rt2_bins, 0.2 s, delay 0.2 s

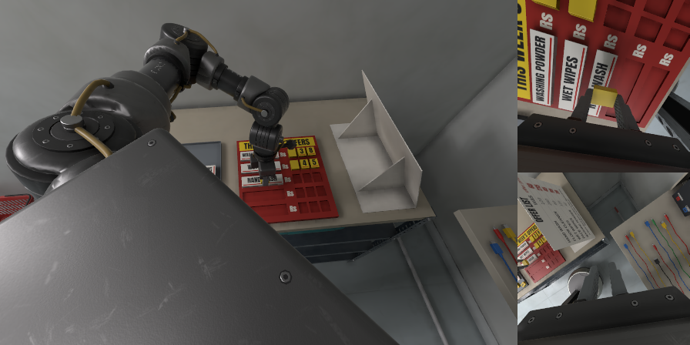R 624 -274 470, 23 19 -96, 47 -88 -6, 20. L 396 308 75, 0 0 -100, -62 -79 0, 39. Base. Head 44 58. Camera 100 48 720, 38 37 -85, 70 -72 0

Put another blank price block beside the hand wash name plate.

0 128 128 128 128 128 128 208 155 109 124 129 128 124 183 128 128 128 128 128
